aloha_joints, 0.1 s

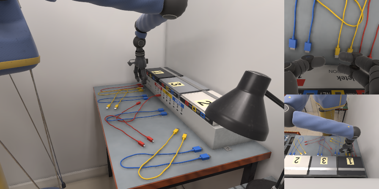R joints 80 39 -98 102 -73 -15 86, 756 -176 77, 10 5 -99, 42 90 9, 27, tips 0 -25 158, 15 24 160, -15 24 160. Torso joints 858. Camera -111 -1038 464, 66 66 -36, 70 -71 -1
[1.397, 0.681, -1.702, 1.780, -1.269, -0.257, 1.507, 0.18, 0.000, -0.025, 0.158, 0.015, 0.024, 0.160, -0.015, 0.024, 0.160, 0.858]

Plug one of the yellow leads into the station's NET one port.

[1.358, 0.643, -1.705, 1.739, -1.230, -0.290, 1.494, 0.18, 0.000, -0.026, 0.158, 0.015, 0.024, 0.160, -0.015, 0.024, 0.160, 0.858]
